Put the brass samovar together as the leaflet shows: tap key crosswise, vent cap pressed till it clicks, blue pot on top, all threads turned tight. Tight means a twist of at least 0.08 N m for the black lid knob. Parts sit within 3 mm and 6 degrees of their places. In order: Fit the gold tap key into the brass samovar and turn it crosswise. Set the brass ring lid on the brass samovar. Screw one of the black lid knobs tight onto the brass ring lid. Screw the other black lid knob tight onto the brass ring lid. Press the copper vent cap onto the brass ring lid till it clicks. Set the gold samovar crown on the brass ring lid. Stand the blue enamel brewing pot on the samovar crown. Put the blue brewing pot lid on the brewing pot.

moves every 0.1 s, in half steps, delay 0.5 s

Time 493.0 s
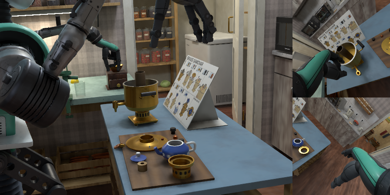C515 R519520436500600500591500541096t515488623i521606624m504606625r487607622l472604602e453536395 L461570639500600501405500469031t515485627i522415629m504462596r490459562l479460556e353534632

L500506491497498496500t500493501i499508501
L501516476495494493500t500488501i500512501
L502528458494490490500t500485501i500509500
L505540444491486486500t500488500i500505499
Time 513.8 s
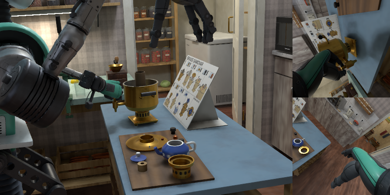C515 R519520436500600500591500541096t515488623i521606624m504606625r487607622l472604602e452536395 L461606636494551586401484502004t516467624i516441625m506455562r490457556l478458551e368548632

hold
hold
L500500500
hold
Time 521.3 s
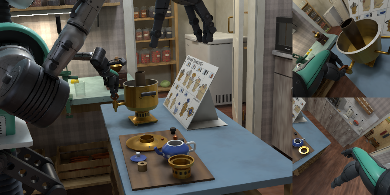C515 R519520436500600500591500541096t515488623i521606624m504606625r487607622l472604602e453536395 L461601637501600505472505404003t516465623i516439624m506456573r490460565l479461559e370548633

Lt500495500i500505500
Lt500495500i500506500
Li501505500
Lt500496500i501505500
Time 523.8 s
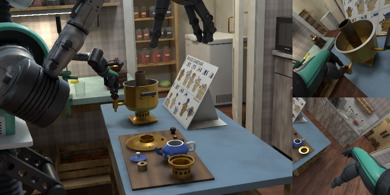C515 R519520436500600500591500541096t515488623i521606624m504606625r487607622l472604602e452536395 L461601637503600506459507409000t515462624i517446626m507456564r490459557l478459551e366546633

L500498500503536499500
L500500500501536498500
L499500502501534498500
L499500502501534498500
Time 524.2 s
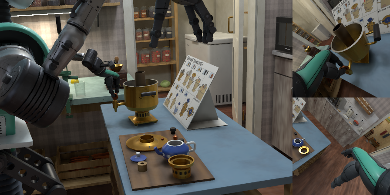C515 R519520436500600500591500541096t515488623i521606624m504606625r487607622l472604602e453536395 L461601637506600507436509424000t515462624i517446625m507455563r490457556l478458551e358542632

L500500500499536497500
L500500500499532497500
L499500502501528498500
L500500500501522498500
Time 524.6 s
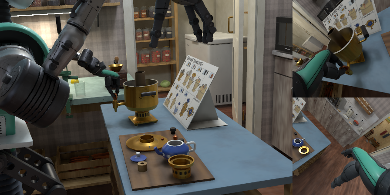C515 R519520436500600500591500541096t515488623i521606624m504606625r487607622l472604602e452536395 L461601637509599507419511443000t515462624i517446626m507455563r490457556l478458551e353538631

L500500500501514498500
hold
L500500500500502500500
hold
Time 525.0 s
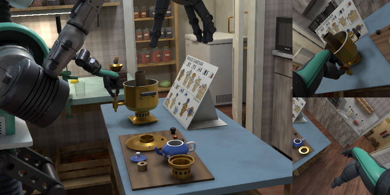C515 R519520436500600500591500541096t515488623i521606624m504606625r487607622l472604602e452536395 L461601637512599505408512463000t515462624i517446626m507455563r490457556l478458551e350535631

hold
hold
L500500500500494500500
L500502500500488500500
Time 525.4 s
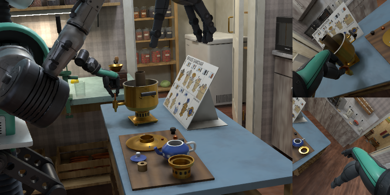C515 R519520436500600500591500541096t515488623i521606624m504606625r487607622l472604602e452536395 L461601637513599504406513470000t515462624i517446626m507455563r490457556l478458551e349535630

L501502498500486500500
L500502500500486500500
L500502500500486500500t503490497i501510497
L500502500501486498500
hold
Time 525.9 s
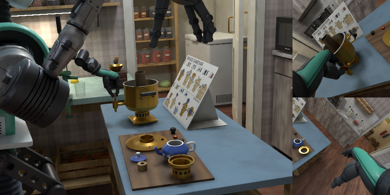C515 R519520436500600500591500541096t515488623i521606624m504606625r487607622l472604602e452536395 L461601637512599505406513467000t515462624i517446626m507455563r490457556l478458551e350535630

L502502501500496500500
hold
hold
hold
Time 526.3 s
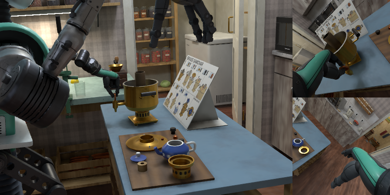C515 R519520436500600500591500541096t515488623i521606624m504606625r487607622l472604602e452536395 L461601637512599506410513458000t515462624i516446626m507455563r490457556l478458551e350536631

Lt502495498i501505498
L500502500t500499500i500501500
Lt500501500i500499500
Lt500501500i500498500
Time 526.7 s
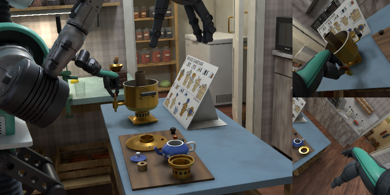C515 R519520436500600500591500541096t515488623i521606624m504606625r487607622l472604602e452536395 L461601637512599506412514455000t515462624i516446626m507455563r490457556l478458551e351536631

Lt501502500i500498500
Lt501502500i500497500
L500500500t501507500i499492500m500500502r500501504l500502503
Lm500501507
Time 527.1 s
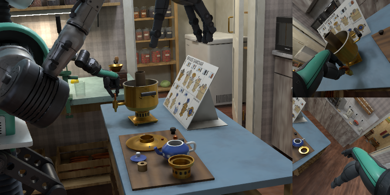C515 R519520436500600500591500541096t515488623i521606624m504606625r487607622l472604602e452536395 L461601637512599506412513455000t514463624i516445626m507455563r490457556l478458551e351536631

Lt500504500m500500505r500503504l501502506
Lt500501500m500500503r500501505l500500504
Lt500499500i500500499m500500502r500501505l500500502
Lr500500504l500500502
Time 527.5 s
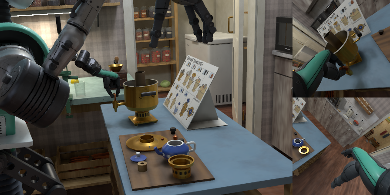C515 R519520436500600500591500541096t515488623i521606624m504606625r487607622l472604602e452536395 L461601637512599506412513455006t515468624i516440626m507455564r490458558l478459552e351536631

Lm500500502
Lm500500502r500500502
Lm499500502r500500501l501500501
Lm499500502
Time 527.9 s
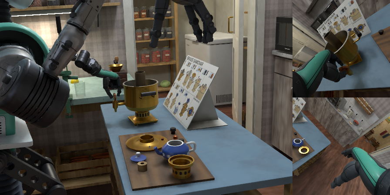C515 R519520436500600500591500541096t515488623i521606624m504606625r487607622l472604602e452536395 L461601637512599506412513455009t515470624i516436626m507456569r490460563l478460557e351536631

Lm500500502l500500501
L500490500
L500472500l500501501
L502450496500504500500t500506500i499494500m500500501
L506430489500510500500
L507430481501518503500
L513442471503528504500
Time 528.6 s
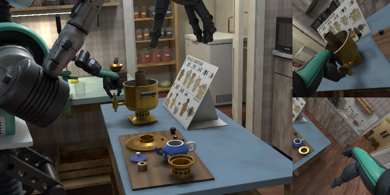C515 R519520436500600500591500541096t515488623i521606624m504606625r487607622l472604602e452536395 L461601637512599506412513455008t515470624i516436625m506456573r490460566l479460559e350536631

L519460465502536505500
L522474462502538505500
L519492463503538504500
L519504463503538504500
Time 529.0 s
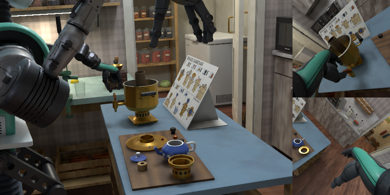C515 R519520436500600500591500541096t515488623i521606624m504606625r487607622l472604602e452536395 L462590636512599506410514459016t515475624i515431625m507456574r490460566l479461560e349533630

L519514463503536504500
L519518463503536504500
L519522463502538505500e529514506
L519522463500538504500
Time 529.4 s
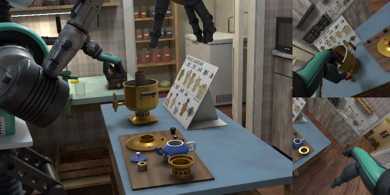C515 R519520436500600500591500541096t515488623i521606624m504606625r487607622l472604602e452536395 L466582628510599505402511484017t515476624i515431625m507456574r490460566l479461560e352535631

L519520463501538503500
L518524462501538503500
L519522463503536504500
L519520463503536504500
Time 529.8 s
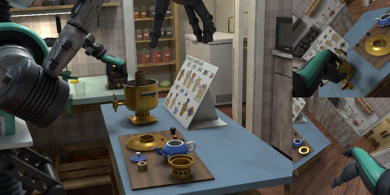C515 R519520436500600500591500541096t515488623i521606624m504606625r487607622l472604602e452536395 L470585620509599505401508511017t515476624i515431625m507456574r490460566l479461560e359539633

L519520463501538503500
L519522465501538503500
L519522463501538503500
L519520463501536503500
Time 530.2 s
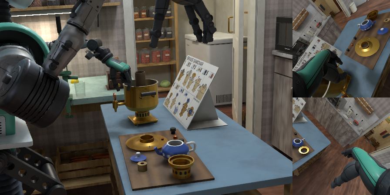C515 R519520436500600500591500541096t515488623i521606624m504606625r487607622l472604602e452536395 L474590612507600504408505539017t515476624i515431625m507456574r490460566l479461560e367543633

L519520463500536504500
L519522463500538504500
L518522462501538503500
L518522462501536503500
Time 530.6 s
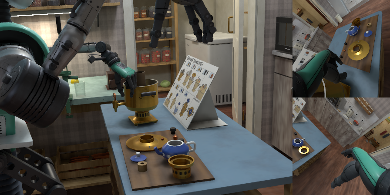C515 R519520436500600500591500541096t515488623i521606624m504606625r487607622l472604602e452536395 L478595604506600503422503563017t515476624i515431625m507456574r490460566l479461560e376548632

L519520463501536503500
L520520461499538502500e557510478
L519520463499538502500
L518522462501538503500
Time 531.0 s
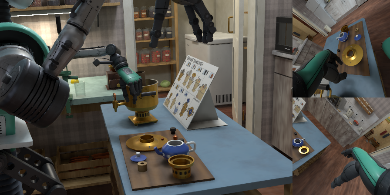C515 R519520436500600500591500541096t515488623i521606624m504606625r487607622l472604602e452536395 L482599596504600502442501582017t515476624i515431625m507456574r490460566l479461560e387553630

L518522462501536503500
L520520461499536502500
L520522461499538502500
L518522462499538502500
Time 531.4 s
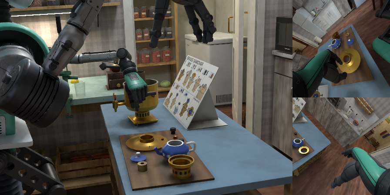C515 R519520436500600500591500541096t515488623i521606624m504606625r487607622l472604602e452536395 L487604588503600501467500594017t515476624i515431625m507456574r490460566l479461560e399556625

L517520464499536502500
L516518465499532502500
L512514472501526503500
L510510481500520500500
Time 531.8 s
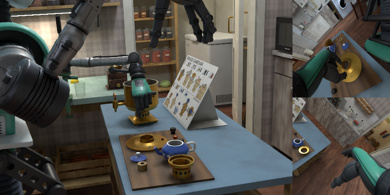C515 R519520436500600500591500541096t515488623i521606624m504606625r487607622l472604602e452536395 L491608580502600501494500600017t515476624i515431625m507456574r490460566l479461560e411558618

L506506489500512500500
hold
hold
L500498500
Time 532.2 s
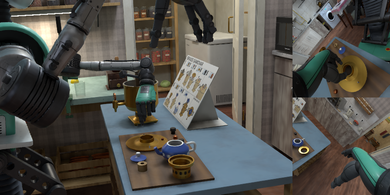C515 R519520436500600500591500541096t515488623i521606624m504606625r487607622l472604602e452536395 L494613573500600500520500598017t515476624i515431625m507456574r490460566l479461560e422559609

hold
Lt500501501i500498501m500500501
L500500500t500509502i500489502m499499509
Lt500521502i501479502m498486535
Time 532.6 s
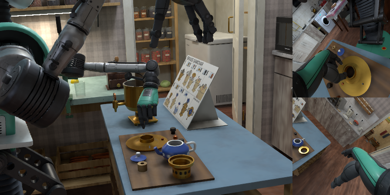C515 R519520436500600500591500541096t515488623i521606624m504606625r487607622l472604602e452536395 L495614571500600500527500596017t515476624i515431625m507456574r490460566l479461560e424559606

Lt500529499i505472499m497458547
Lt500527497i506479498m499443538
Li506485497m501458515
Li505493498m503477501
Li503497499m502490499
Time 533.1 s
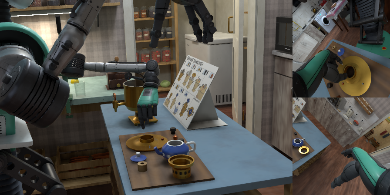C515 R519520436500600500591500541096t515488623i521606624m504606625r487607622l472604602e452536395 L495614571500600500527500596033t515485627i515419627m506455588r490460566l479461560e424559606

Lt500501500
Lm500497500
hold
L500504500t500497501i500503500m500504500
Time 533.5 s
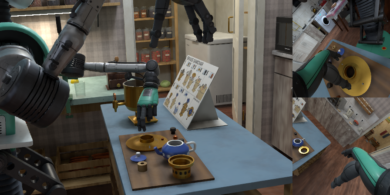C515 R519520436500600500591500541096t515488623i521606624m504606625r487607622l472604602e452536395 L495614571500600500527500596096t515511623i522395625m505400626r490460566l479461560e424559606

L501520503t500491501i500509500m500510500
L501536503t500496501i500503500m500501500
L503548504t500494502i500501500m500503501r500500499l500499499
L501550503t500498500i500498499m500504500r499500500l501500500
L499544502t500496500i500503500m500504500r499500500
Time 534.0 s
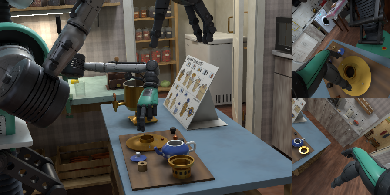C515 R519520436500600500591500541096t515488623i521606624m504606625r487607622l472604602e452536395 L495614571500600500527500596096t515512623i524397625m506394625r490460566l479461560e424559606

L500530500i500502499m500504499r500500501l500500501
L500516500t500501500i500499500m500501500
Lt500496501i500502500m500504500r500500499l500500499
Lt500498500i500502500m500501500r500500499l501500500
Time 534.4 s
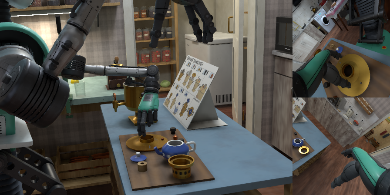C515 R519520436500600500591500541096t515488623i521606624m504606625r487607622l472604602e452536395 L496622572500600500527500596089t515505625i524402626m506400626r490460566l478461559e425562603

Lt500497500i500502500m500502500l500500499
Lt500502499i500501500m500503500l500500501
Lt500498499i500504500m500505500
Lm500505500
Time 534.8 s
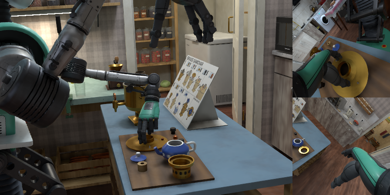C515 R519520436500600500591500541096t515488623i521606624m504606625r487607622l472604602e452536395 L496627572500600500527500596084t515503625i523403626m506404625r490460566l478461560e425564602

Lt500496500i500504500m500505500l501500500
Lt500494500i500504500m500505500
Lt500494500i500504500m500505500
Lt500495500i500504500m500505500
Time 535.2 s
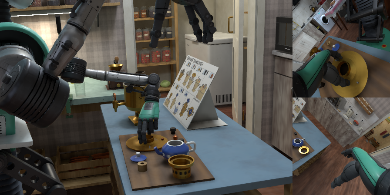C515 R519520436500600500591500541096t515488623i521606624m504606625r487607622l472604602e452536395 L496627572500600500527500596077t515500625i523407626m506409625r490460566l478461560e425564602

Lt500495500i500504500m500505500
Lt500495500i500504500m500505500
Lt500495500i500504500m501500500
Lt500496500i500505500m500499500
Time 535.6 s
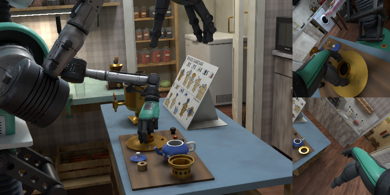C515 R519520436500600500591500541096t515488623i521606624m504606625r487607622l472604602e452536395 L496627572500600500527500596065t515494624i523413626m506415625r490460566l479461560e425564602

Lt500501500i500505500
Li500505500
Lt500494500i500502500m500503500l500500499
Lt501484498i500505499m500507498r500499498l500500498
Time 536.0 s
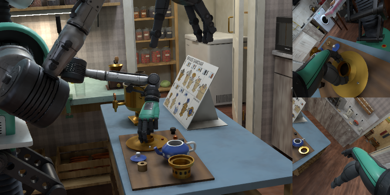C515 R519520436500600500591500541096t515488623i521606624m504606625r487607622l472604602e452536395 L496627572500600500527500596055t515488624i523418626m506418625r490460566l479461560e425564602

Lt502476497i499509499m500511498r500500497l500500497
Li499510499m500510498r500500497l501500497
Lt502478496i499513498m500511498r500500497
Lr500500497l501499498
Lr500500497l500500498
